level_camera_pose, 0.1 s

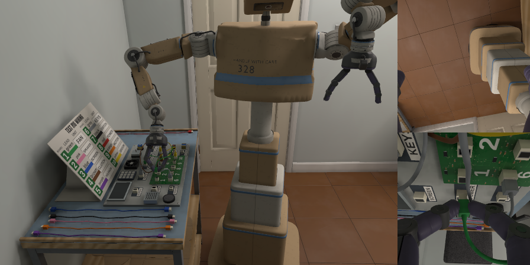R -210 699 1084, -3 81 -59, 100 0 -5, 5, tips 0 -11 145, 0 11 145. L 466 356 912, 0 100 0, -96 0 27, 126, tips 0 75 146, 0 -74 147. Base. Camera 772, -2 45 89, 100 5 0
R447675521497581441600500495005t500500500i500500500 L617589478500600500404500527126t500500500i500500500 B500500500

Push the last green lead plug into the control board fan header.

R447675521497580440600499495000t500513494i500481491
